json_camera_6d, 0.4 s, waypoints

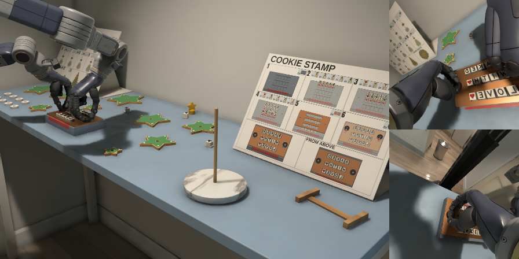R -350 -43 1347, 0 94 34, -86 17 -47, 18, tips 15 30 124, 24 63 125, 7 63 125, -10 41 62, -22 39 56. L -461 -84 1453, 0 94 34, -50 29 -82, 8, tips 14 -36 123, 24 -57 124, 7 -62 125, -10 -40 59, -21 -40 53. Base. Camera 473, 0 -94 -34
{"right": {"position": [-0.350, -0.043, 1.347], "rotation": [0.504, 0.291, -0.813, -0.864, 0.174, -0.473], "gripper": 0.018, "thumb": [0.015, 0.030, 0.124], "index": [0.024, 0.063, 0.125], "middle": [0.007, 0.063, 0.125], "ring": [-0.010, 0.041, 0.062], "little": [-0.022, 0.039, 0.056]}, "left": {"position": [-0.461, -0.084, 1.453], "rotation": [0.867, 0.166, -0.470, -0.499, 0.292, -0.816], "gripper": 0.008, "thumb": [0.014, -0.036, 0.123], "index": [0.024, -0.057, 0.124], "middle": [0.007, -0.062, 0.125], "ring": [-0.010, -0.040, 0.059], "little": [-0.021, -0.040, 0.053]}, "base": [0.000, 0.000, 0.000]}

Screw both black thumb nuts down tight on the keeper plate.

{"right": {"position": [-0.350, -0.042, 1.347], "rotation": [-0.174, 0.329, -0.928, -0.985, -0.058, 0.164], "gripper": 0.003, "thumb": [0.016, 0.036, 0.123], "index": [0.024, 0.061, 0.125], "middle": [0.006, 0.061, 0.124], "ring": [-0.010, 0.041, 0.062], "little": [-0.021, 0.039, 0.057]}, "left": {"position": [-0.462, -0.080, 1.453], "rotation": [0.346, 0.322, -0.881, -0.938, 0.115, -0.326], "gripper": 0.000, "thumb": [0.018, -0.058, 0.114], "index": [0.022, -0.049, 0.121], "middle": [0.006, -0.049, 0.119], "ring": [-0.010, -0.041, 0.058], "little": [-0.021, -0.041, 0.052]}, "base": [0.000, 0.000, 0.000]}
